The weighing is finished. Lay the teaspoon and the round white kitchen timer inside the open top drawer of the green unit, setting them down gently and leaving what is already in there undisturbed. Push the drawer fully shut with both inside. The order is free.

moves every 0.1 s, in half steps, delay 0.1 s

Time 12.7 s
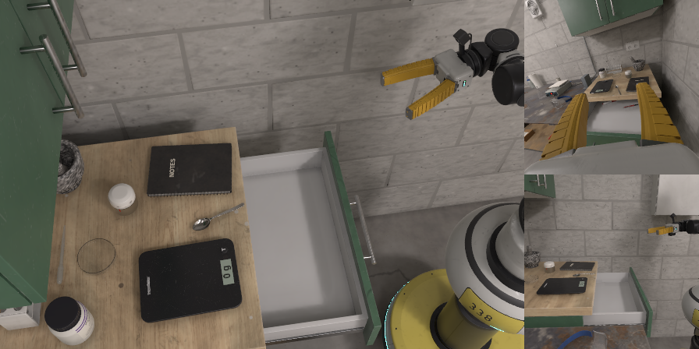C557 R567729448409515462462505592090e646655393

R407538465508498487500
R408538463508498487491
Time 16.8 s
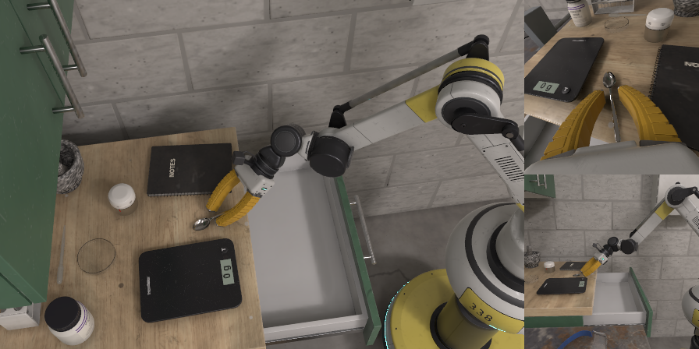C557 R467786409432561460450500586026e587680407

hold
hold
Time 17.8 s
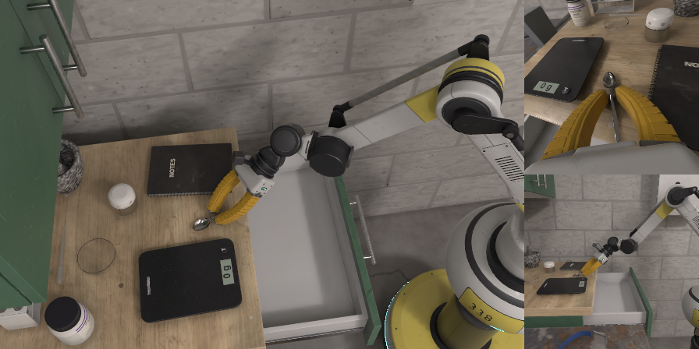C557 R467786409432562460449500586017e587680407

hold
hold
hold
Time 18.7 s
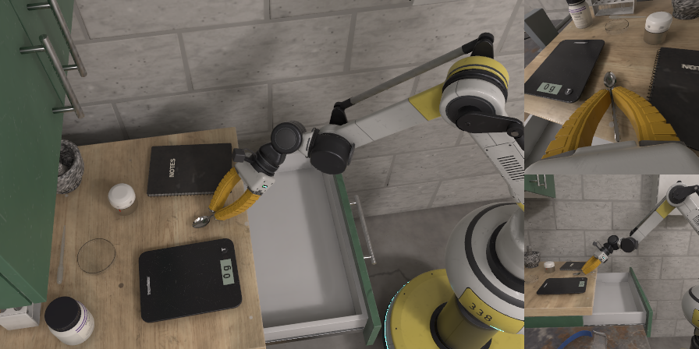C557 R468782410432562460449500586003e589678406

R510476505
hold
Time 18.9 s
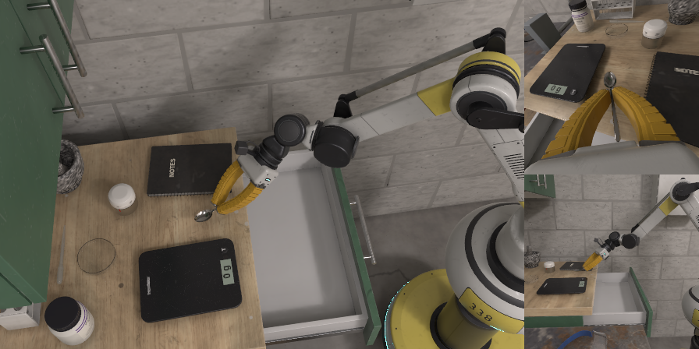C557 R470777411432562460450500586003e593675405

hold
hold
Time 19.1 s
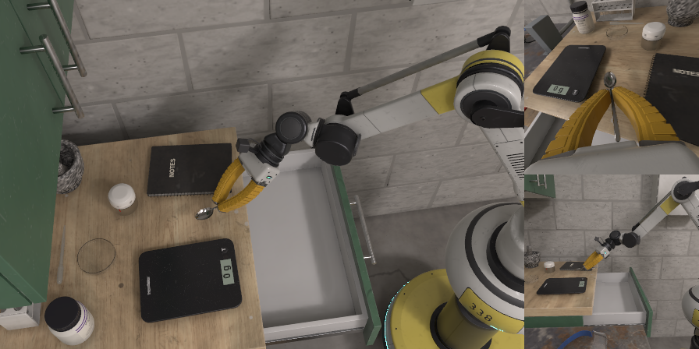C557 R470777411432562460450500586003e593675405

R523498507500496500500
R547496514500492500500
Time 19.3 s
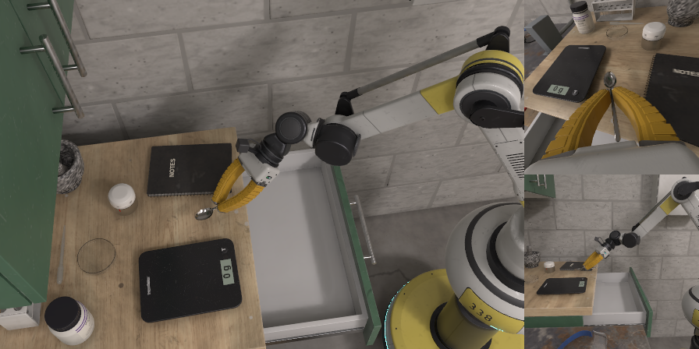C557 R470777411432562460449500586003e593675405

R573490523500488500500
R586490527500484500500
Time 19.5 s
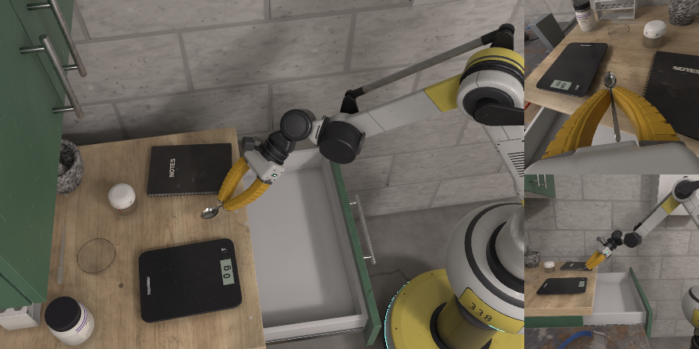C557 R473776412433562459448500585003e596673406

R593496527499484498500
R591506527499484498500
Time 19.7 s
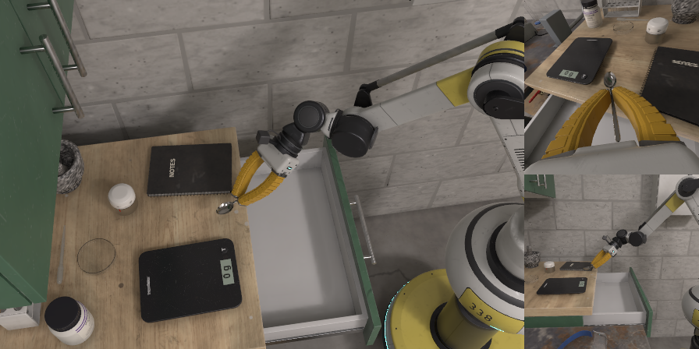C557 R484775415435561455443499582003e600671407

R579526523499484498500
R563546519499486498500
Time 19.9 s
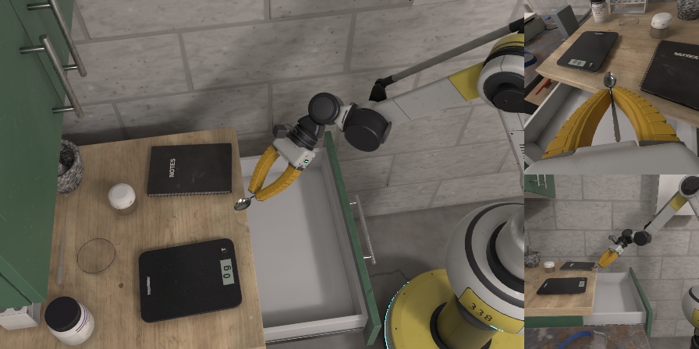C557 R494775418437561452439499579003e604669409

R538570515499490498500
R519588506
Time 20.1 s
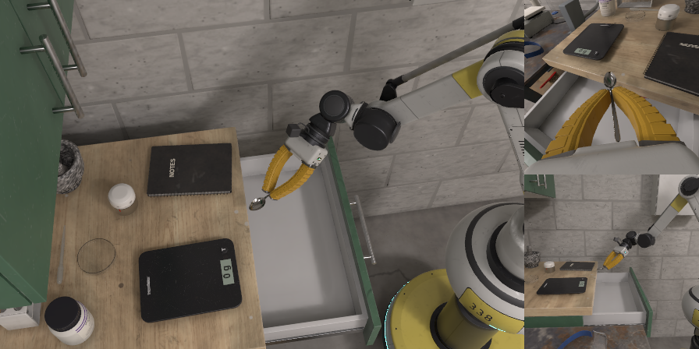C557 R501780420440561449435500576003e604670412

R499600498
R486598490501498497500
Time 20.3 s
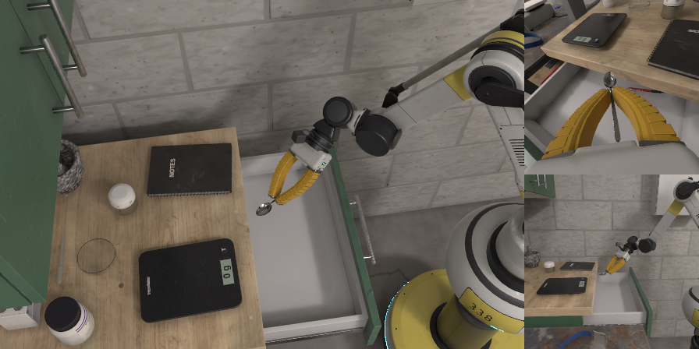C557 R503789421441561447433500575003e599675417

R474586479
R467580471
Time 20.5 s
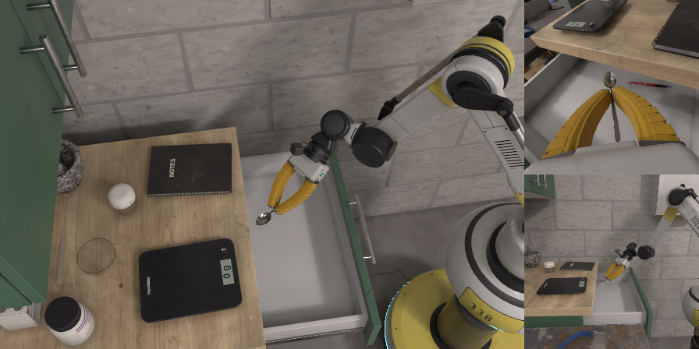C557 R502800420441561447433500574003e592682420

R467568469
R476558476
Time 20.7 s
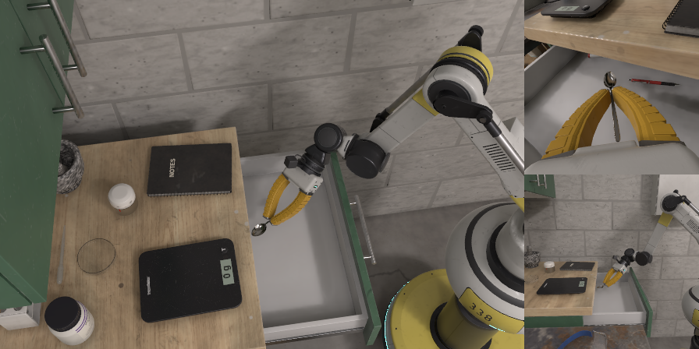C557 R498809416441561447433500574003e585689422

R485550486
R494542494
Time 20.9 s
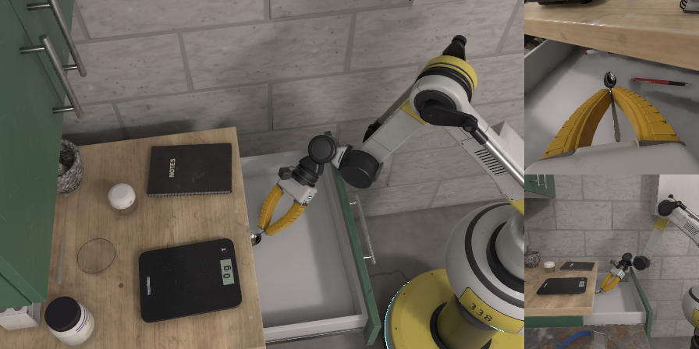C557 R495815414442561447433500574003e581694422

R499530496
R499518498
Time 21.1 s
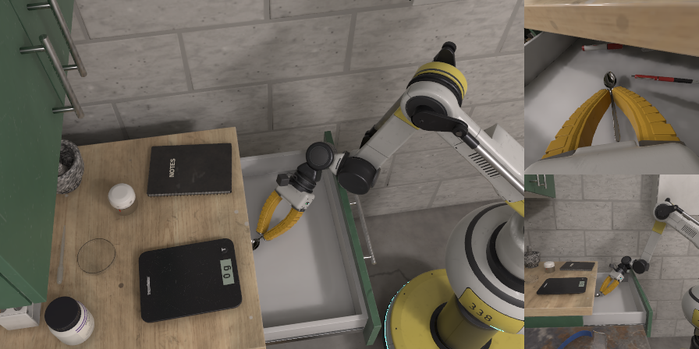C557 R495820413441561447433500574003e578698422

R500510500
hold
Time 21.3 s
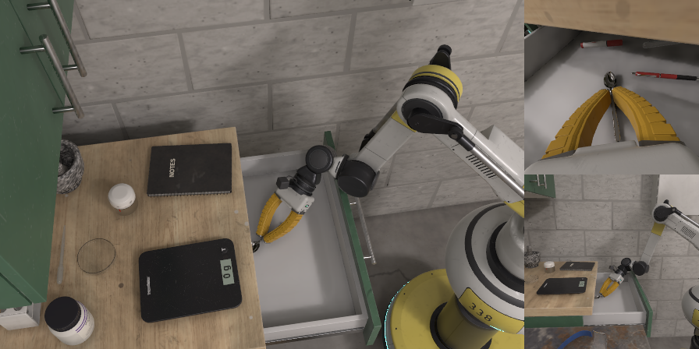C557 R495822413442561447433500574003e577700423

hold
hold
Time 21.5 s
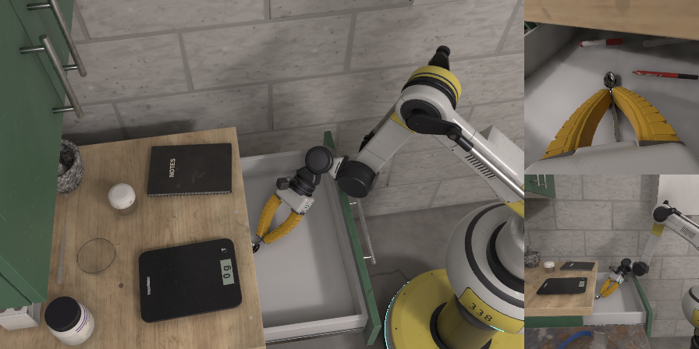C557 R495823413442561447433500574003e577700423

R500500500500500500518
hold
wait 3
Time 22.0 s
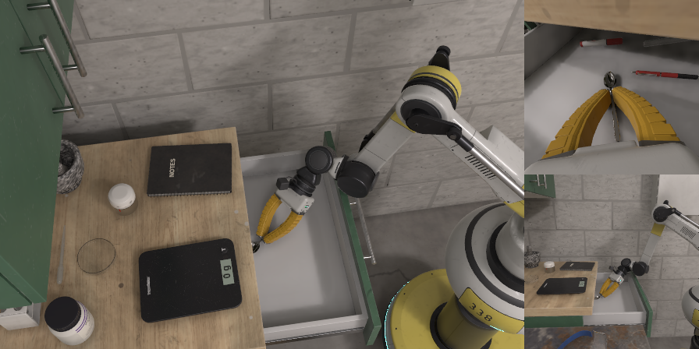C557 R495823413442562447433500574003e577700423

hold
hold
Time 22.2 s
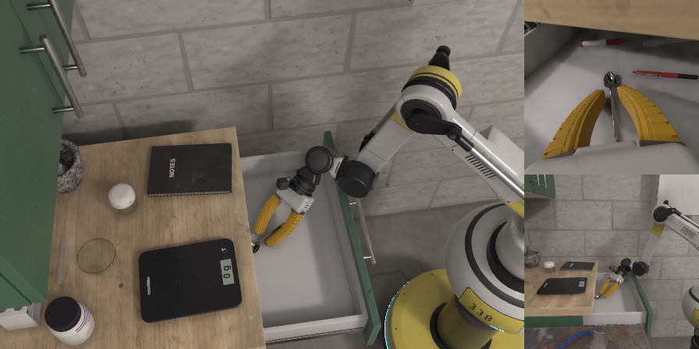C557 R495823413442562447433500574025e577700423

hold
hold
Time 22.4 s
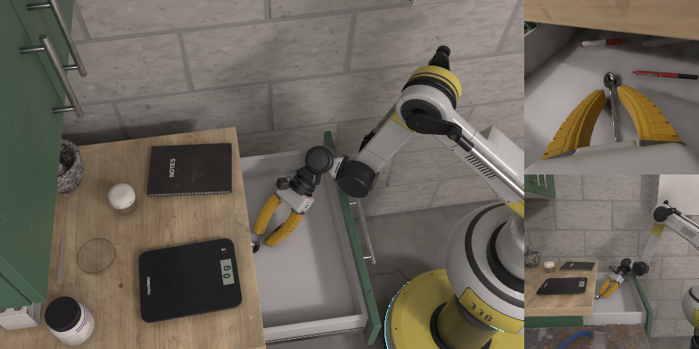C557 R495823413442562447433500574025e577700423

hold
R500476500
R500448500500502500504
